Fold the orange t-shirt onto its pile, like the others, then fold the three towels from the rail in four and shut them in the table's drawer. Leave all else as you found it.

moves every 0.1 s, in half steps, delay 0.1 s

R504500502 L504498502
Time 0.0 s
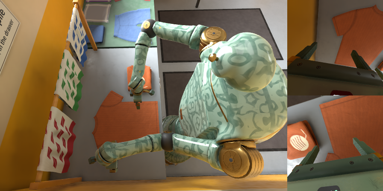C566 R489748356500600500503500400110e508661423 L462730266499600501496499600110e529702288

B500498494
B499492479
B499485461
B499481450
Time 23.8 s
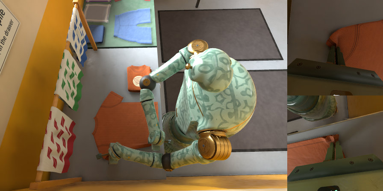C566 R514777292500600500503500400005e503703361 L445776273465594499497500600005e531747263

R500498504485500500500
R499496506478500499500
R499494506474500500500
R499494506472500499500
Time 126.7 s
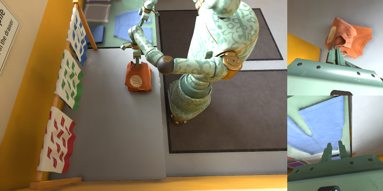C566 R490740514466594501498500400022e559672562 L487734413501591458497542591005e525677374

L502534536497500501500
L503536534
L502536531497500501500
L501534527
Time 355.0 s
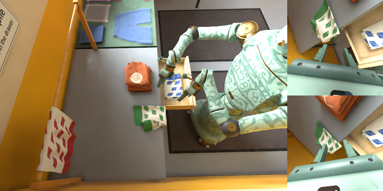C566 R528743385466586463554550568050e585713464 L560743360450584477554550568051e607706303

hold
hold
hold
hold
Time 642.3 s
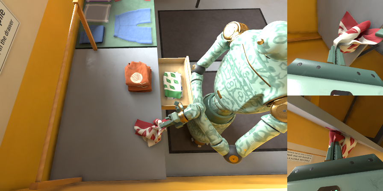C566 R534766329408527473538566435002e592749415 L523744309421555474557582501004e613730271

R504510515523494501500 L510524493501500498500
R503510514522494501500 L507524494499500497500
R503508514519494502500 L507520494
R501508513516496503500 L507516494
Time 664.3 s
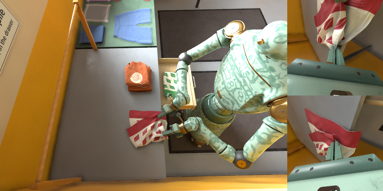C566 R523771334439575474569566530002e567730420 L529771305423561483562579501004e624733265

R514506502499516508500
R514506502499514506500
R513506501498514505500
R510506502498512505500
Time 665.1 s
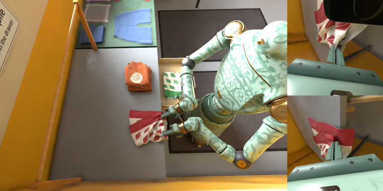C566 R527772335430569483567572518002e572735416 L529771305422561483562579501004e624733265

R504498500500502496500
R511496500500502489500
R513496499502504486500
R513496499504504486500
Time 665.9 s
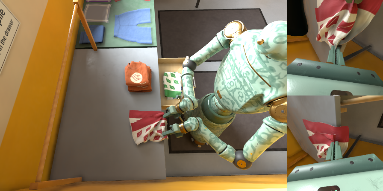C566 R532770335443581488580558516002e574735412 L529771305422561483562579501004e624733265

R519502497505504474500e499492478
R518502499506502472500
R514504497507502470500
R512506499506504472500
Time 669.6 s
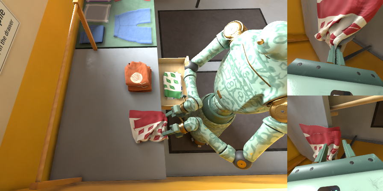C566 R541769336439579491578562511054e578739412 L529771305423561483562579501004e624733265

R508506501494500533505
R502510501495502531500
R500516500496502529505e499500502
R498522499497502527500
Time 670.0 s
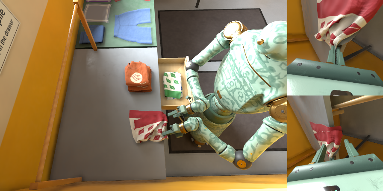C566 R542771336422562489561579508064e580741414 L529771305423561483562579501004e624733265

R498524499496500524504
R500526500497500523500
R497526501497502521500
R497524501498502519500
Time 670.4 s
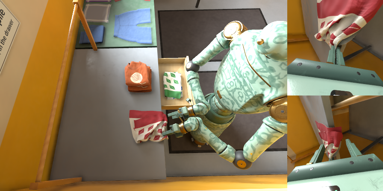C566 R542776336412546488546589506067e581742413 L529771305423561483562579501004e624733265

R498520499497500516500
R500514500498500510500
R502508501499500502503
R502504501500500500500
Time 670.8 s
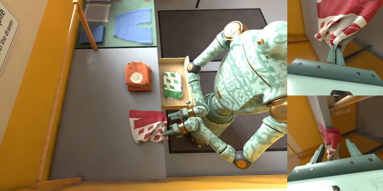C566 R542779336408537488537593505067e583742412 L529771305422561483562579501004e624733265

R500502500
hold
hold
R480504496
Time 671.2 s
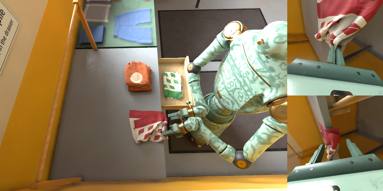C566 R541779336408537488537593505070e583742412 L529771305422561483562579501004e624733265

R460508491501500498500
R451508492
R451506496e475476491
R457504499e476478496
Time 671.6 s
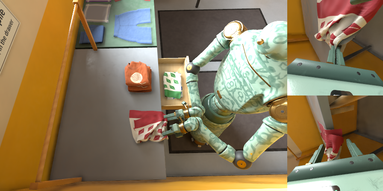C566 R531780335408538489537593505070e579739409 L529771305422561483562579501004e624733265

R467500501500500500495e481484498
R485492500
R500484500500500500493
R510482502
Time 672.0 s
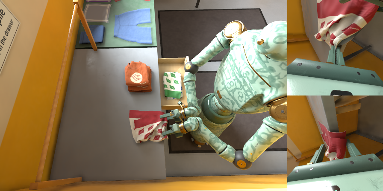C566 R528778335408538489537593505058e576737409 L529771305422561483562579501004e624733265

R513482501500500500492
R513484499
R515486500500500500494
R513490501
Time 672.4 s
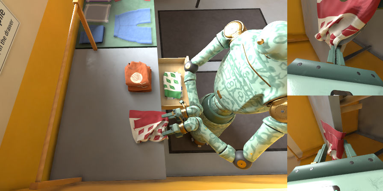C566 R531774335408538489538592505044e577737411 L529771305422561483562579501004e624733265

R505492502500500500494
R496496500
R489500500499500502494
R485502500
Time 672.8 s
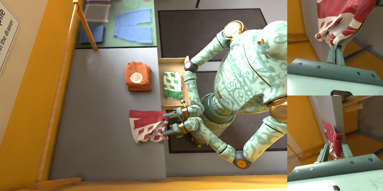C566 R530773335408538488537593505032e576737411 L529771305422561483562579501004e624733265

R485504500500500500500
hold
R498502499
hold
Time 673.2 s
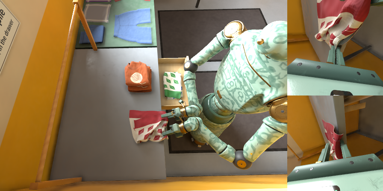C566 R528773335408538488537593505032e575736411 L529771305422561483562579501004e624733265

hold
R502506501500500500492
R504508502499500502483
R504508500
R504508500500500500494
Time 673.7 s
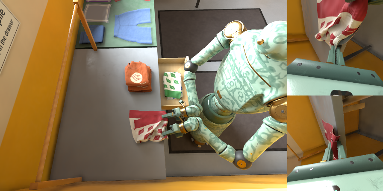C566 R529774335408537488537593505009e576737411 L529771305422561483562579501004e624733265

R504508500
R504508502500500500495
R504506502500500500495
R502504501
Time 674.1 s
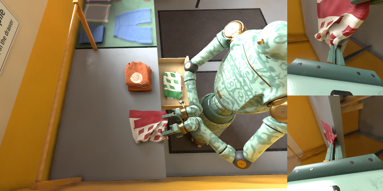C566 R529775335408537488537593505004e577737411 L529771305422561483562579501004e624733265

hold
hold
R500502500500500500490
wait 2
R496490500498500495500 L494490499
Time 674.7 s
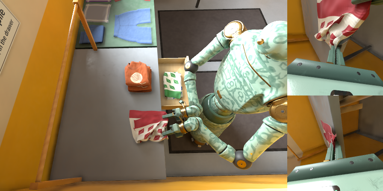C566 R529776335408537488537593505004e577737411 L529771305422561483562579501004e624733265

R489478500499500488500 L489480500502500501500
R482470501498500484500e474480510 L484474502
R480468502498500484500e472478509 L482472501502502501500
R480466502497500481500e475478511 L481468503
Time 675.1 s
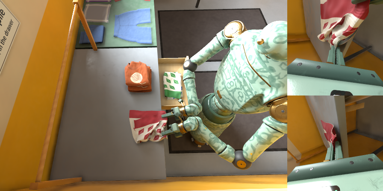C566 R526770335412545488545589503004e572734413 L526767305422561484561579502004e621731265

R479462504498500480500e478478510 L481464503502502501500
R479456504496500479500e476476509 L481462505502502501500
R476454505496500479500 L479458504
R473450506499500482500 L479454504502500496500
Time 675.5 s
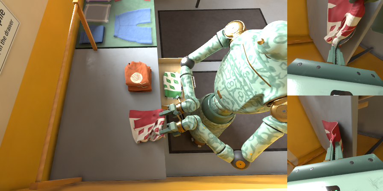C566 R522761336419558487558581501004e567729415 L522759305422561486561579502004e617728265

R473446506501498487500 L478450506503500493500
R473444508501498492500 L478448510501498492500
R471444511501498492500 L477446512501498492500
R469440515501498492500 L477442514502498490500
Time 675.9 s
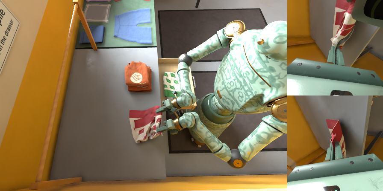C566 R516749337425565486565576503004e563724416 L517747307425565486565576503004e610724267

R469438515504498491500e474462504 L477440514504496491500
R473438517504498491500 L479440517504496491500
R477440518502498490500 L483440519502498490500
R484440521502496490500 L487442520502498490500
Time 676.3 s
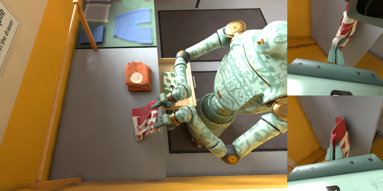C566 R509736341430570486570571505004e558717417 L512734310430570486570571507004e600718273

R490442522504496491500 L493444521502496490500e460458522
R496444524504498491500 L499446522504496491500
R500448524506498492500 L505446524506496492500
R506450527506496492500 L510450526506496492500
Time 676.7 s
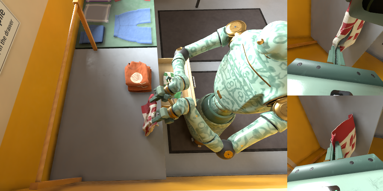C566 R507723346436576486575565509004e555711418 L511722315436575486575566510004e593710277

R508452527506496492500 L514452528506496492500
R511456529506496492500 L518454530506496492500
R514458528506496492500 L519456530506496492500
R516460529506496492500e479448523 L522460529504496491500
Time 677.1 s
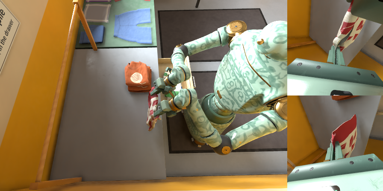C566 R509712352441580488579560514004e553706420 L514711321441580488578561515004e588703281

R515462531506498492500e476432535 L526464531504496491500
R518466530506498492500e479428539 L526466531505498493500
R520468529504498491500e484432541 L527468529505498493500
R521472527503498493500e489440535 L527472527505498493500
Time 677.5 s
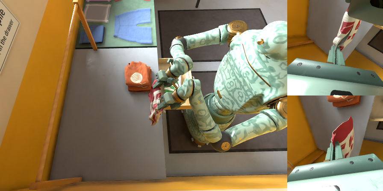C566 R513704358446583490581555518004e549693428 L519703327445583489581556518004e585695283

R521474527505498493500e493444532 L527474527503498493500
R520478524505498493500e495444531 L524478524503498493500e495444496
R518482519502498495500e498454525 L522482519504496495500e500442491
R510490511e500474515 L515490511e501460494
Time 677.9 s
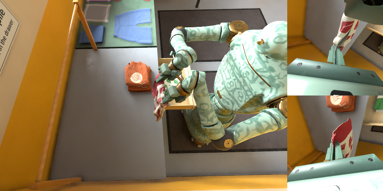C566 R517698364450586491583551520004e548683434 L524697333450586490583551521004e584684283

R505498504 L505498504501500498500
hold
hold
hold
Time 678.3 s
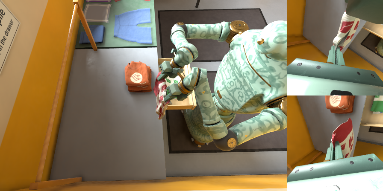C566 R518698364450586491584550521004e548682435 L525696333451586491584550522004e584683283

hold
hold
hold
hold
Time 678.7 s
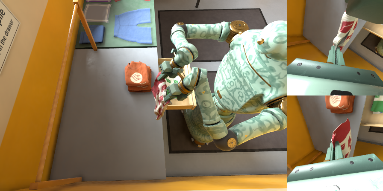C566 R518698364450586491584550521004e548682435 L526696334450586491584550522004e584683283

hold
hold
hold
hold
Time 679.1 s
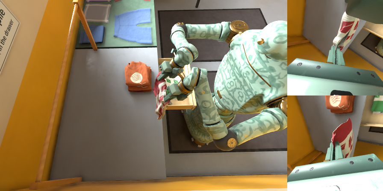C566 R518698364450586491584550521004e548682435 L526696334450586491584550522004e584683283

hold
hold
hold
hold
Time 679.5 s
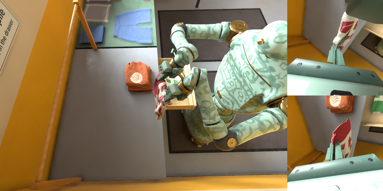C566 R518698364450586491584550521004e548682435 L526696334450586491584550522004e584683283

hold
hold
hold
hold
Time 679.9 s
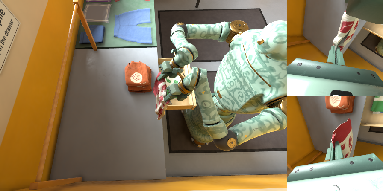C566 R518698364450586491584550521004e548682435 L526696334450586491584550522004e584683283

B495500500
B483500500
B472500500
B471500501
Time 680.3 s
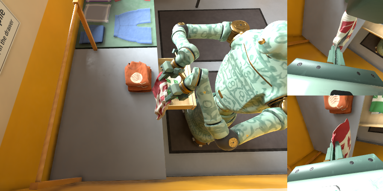C566 R526698366450586491584550521004e554682436 L533696336451586491584550522004e590683284

B481500501
B490498494
B489494479
R497504503501498498500 B480489461
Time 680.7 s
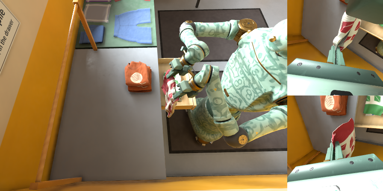C566 R529699371451587493585550519004e562682441 L536697340451587493584550520004e594683289

B471485448
L514494508 B467483443
B469484446
B475488456
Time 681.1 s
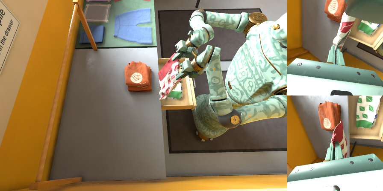C566 R543697405450586500586550505004e585682467 L545696373449586500586551506004e592683311

B485493473
hold
hold
hold
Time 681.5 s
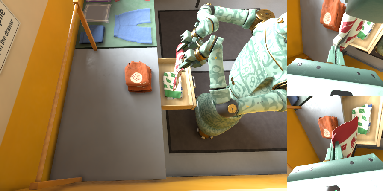C566 R547698412450587503587550502004e592682474 L547696381450586503586550502004e592683318

hold
hold
hold
hold
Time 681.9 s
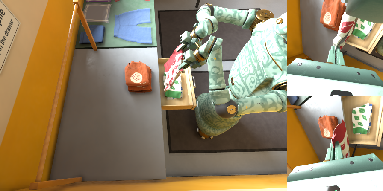C566 R547698412450587503587550502004e592682474 L547696381450586503586550502004e592683318

hold
hold
hold
hold
